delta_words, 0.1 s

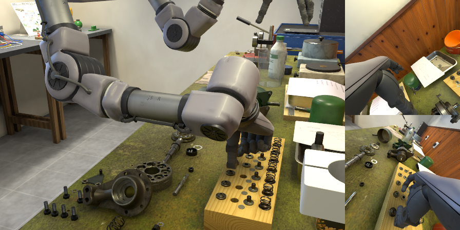R 140 344 633, -1 100 1, 55 0 84, 22, tips 16 21 108, 23 72 110, 5 44 74, -11 40 66, -27 38 59. L 286 84 920, 0 100 0, -93 0 37, 96, tips 15 12 123, 26 -105 124, 5 -106 125, -16 -106 122, -40 -102 103. Base. Camera 405, 0 35 94, 100 0 0

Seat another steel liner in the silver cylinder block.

R right 8 down 7 away 1 tipnear 1 ccw 2 open 1t500500500i500500500m500500500r500500500l500500500 L right 0 tipaway 0 B500500500
